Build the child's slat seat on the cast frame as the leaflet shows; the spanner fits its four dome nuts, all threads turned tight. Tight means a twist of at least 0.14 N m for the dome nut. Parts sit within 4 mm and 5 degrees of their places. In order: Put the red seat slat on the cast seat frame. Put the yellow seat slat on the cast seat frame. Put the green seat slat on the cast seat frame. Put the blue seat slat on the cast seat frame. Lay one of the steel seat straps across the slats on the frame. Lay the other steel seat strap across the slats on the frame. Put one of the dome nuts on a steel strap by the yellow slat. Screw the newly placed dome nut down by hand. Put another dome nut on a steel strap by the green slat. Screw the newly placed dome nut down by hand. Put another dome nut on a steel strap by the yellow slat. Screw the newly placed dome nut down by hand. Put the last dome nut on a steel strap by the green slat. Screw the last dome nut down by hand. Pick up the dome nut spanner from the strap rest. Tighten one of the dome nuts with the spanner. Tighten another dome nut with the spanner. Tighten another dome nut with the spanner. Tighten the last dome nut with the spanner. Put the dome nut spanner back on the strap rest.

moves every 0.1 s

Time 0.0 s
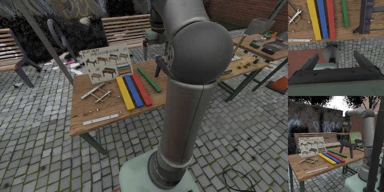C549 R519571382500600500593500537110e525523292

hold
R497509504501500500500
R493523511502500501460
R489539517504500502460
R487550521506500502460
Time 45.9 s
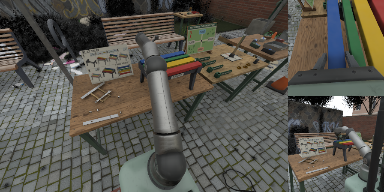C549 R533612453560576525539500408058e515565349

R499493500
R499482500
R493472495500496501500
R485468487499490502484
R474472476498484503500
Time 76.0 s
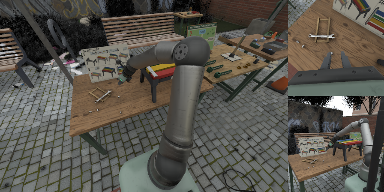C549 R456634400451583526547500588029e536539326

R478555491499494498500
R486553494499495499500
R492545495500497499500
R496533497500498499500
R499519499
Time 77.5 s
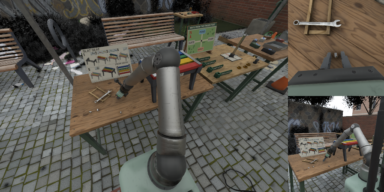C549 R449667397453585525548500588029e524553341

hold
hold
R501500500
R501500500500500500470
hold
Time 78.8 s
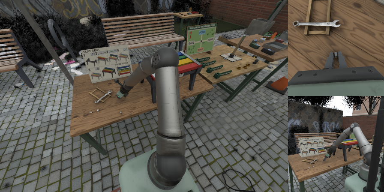C549 R449668397453585526549500587014e523551341

R500479500e500479500
R500475500e501477498
R500476500e501478498
R500478500e500479499
R500480500e500480500
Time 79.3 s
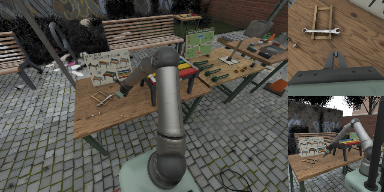C549 R449667397454585526549500587014e523552340

R500480500e500480500
R500479500e500480500
R500480500e500480500
R500481500e500481500
R500482500e500482501
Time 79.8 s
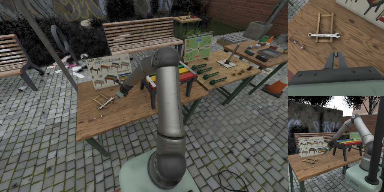C549 R449667397454585526549500587014e523552340

R500481500e500481501
R500479500e500479500
R500479500e500479500
R500480500e500480500
R500481500e500481500
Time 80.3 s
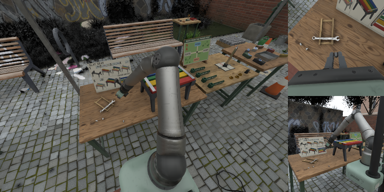C549 R449667397454585526549500587014e523552340

R500482500e500481500
R500483500e499482501
R500486500e499484503
R500491500e499489503
Re499496501
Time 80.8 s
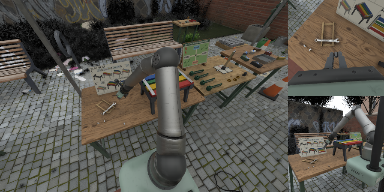C549 R449669397453585526549500587014e523553341

hold
hold
hold
hold
R509492498497495494500e504495496
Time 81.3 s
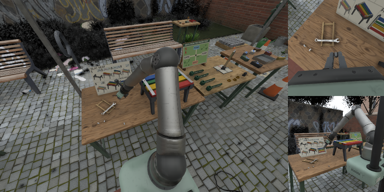C549 R450668396454585525548500588014e523552341

R520485496494488488500
R530483495493482482500
R535485494492478477500
R538487494494477473500
R539487496496476472500
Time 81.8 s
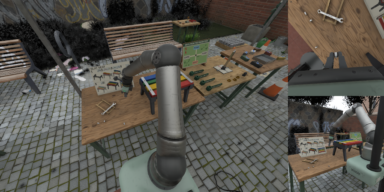C549 R467660393487599503512499599014e523548337

R537488497498476472500
R537488498500476472500
R536488499504475472500
R535488501506475473500
R535488502508476473500
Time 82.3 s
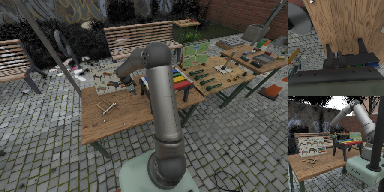C549 R488653393535593513466500594014e513544331

R534488503511476474500
R534487504513476476500
R534488504514477478500
R534489505515478481500
R532491504515480484500
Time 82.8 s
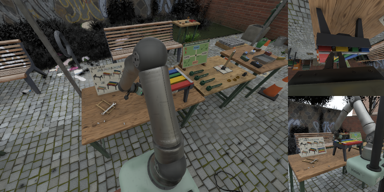C549 R507647396555564554430500571014e507538321

R525496504511485489500
R516501504507490493500
R508502503504495496500
hold
hold
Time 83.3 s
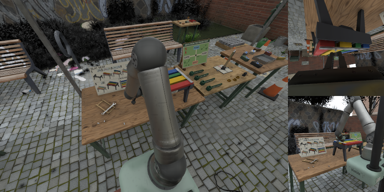C549 R513647397553553567421500562014e506537320

R500500500
R501500501
R505500505
R509501510
R509503511
R507503509e506503508
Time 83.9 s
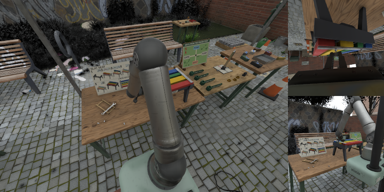C549 R516648400553553566421501562014e507538322

R504503506e505503506
R502504502
R500504500
R500504500
R500503500
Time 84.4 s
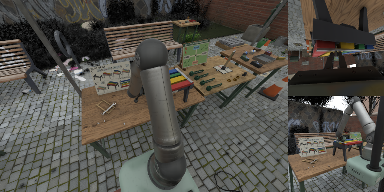C549 R517650402553553566421501562014e508540324

hold
hold
R500501500500500500510
R500501500500500501509
hold
R500499500500500500500
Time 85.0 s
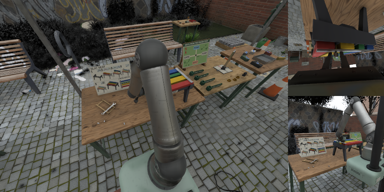C549 R517650402552553566421500562023e508540324

R500499500496499503500
R500498500488497508500
R501498500482494512500
R501499500479492514500
R500499501479491514500e534491492
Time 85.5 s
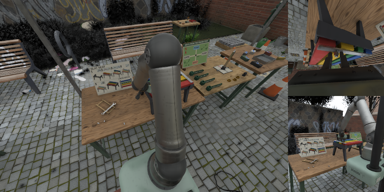C549 R517649402537575554417501556023e517534318

R500500501479489513500
R500501501479488512500e544503507
R499502500478487511500
R500503499474484510500
R499503499473482509500
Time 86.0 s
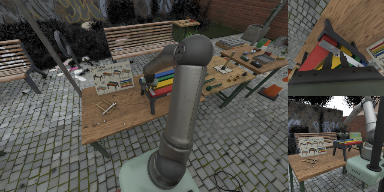C549 R517650402512595527407501537023e540538323

R499503499478484507500
R499503498485488505500
hold
hold
hold
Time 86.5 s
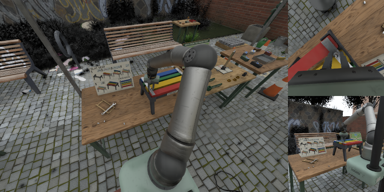C549 R517651402500600500401500517023e550546331

hold
R500500500500500500477
R500500500
hold
hold
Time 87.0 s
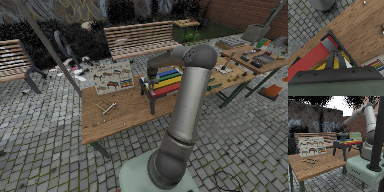C549 R517651402500600500401500517012e549546331

R500500501500509500500
R500500501500531500500
R500500501500549500500
R500500500500555499500
R500500500500556499500
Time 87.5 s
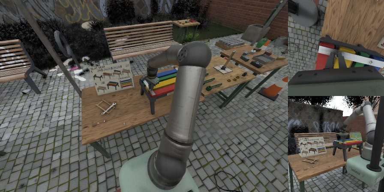C549 R517651402500600500438500579012e543544330

R500500500500556500500
R500500500500556500500
R500500500500556500500
R500500500499557500500
R500500500499557500500
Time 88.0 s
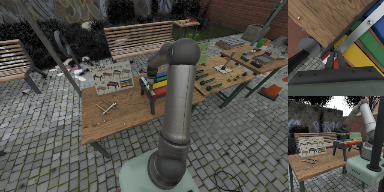C549 R517651402500600500541500591012e534541329

R500500500500556500500
R500500500500556500500
R500500500500556500500
R500500500500556500500
R500500500500556500500
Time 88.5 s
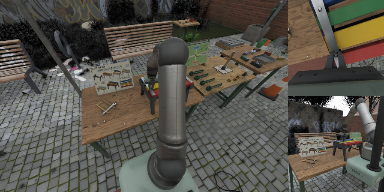C549 R517651402500600500600500508012e524540328

R500500500500556500500e488501499
R500500500500556500500
R500500500500556500500
R499500500500556500500
R499500500500556500500
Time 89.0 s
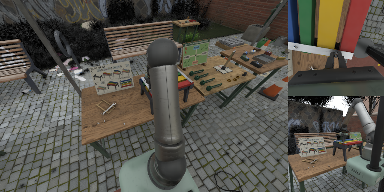C549 R517651402500600500554500416012e516540327

R499500500500556500500
R499500500500556500500
R499500500500556500500
R499500500500556500500
R499500500500555500500
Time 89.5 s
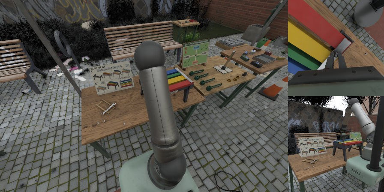C549 R517651402500600500453500412012e507542327

R499500500500556500500
R499500500500556500500
R500500500500556500500
R500500501500547500500
R500500501500525500500
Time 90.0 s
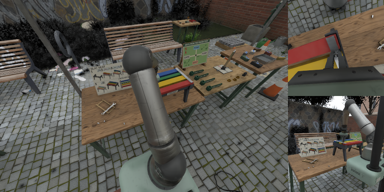C549 R517651402500600500401500487012e498545327

R500500501500507500500
hold
hold
R500500501500499500510
R500500501500499500509
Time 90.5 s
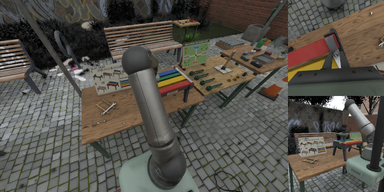C549 R517651402500600500401500490022e497546327

hold
hold
R500501499500491500500
R500500499500468500500
R500500500500449500500
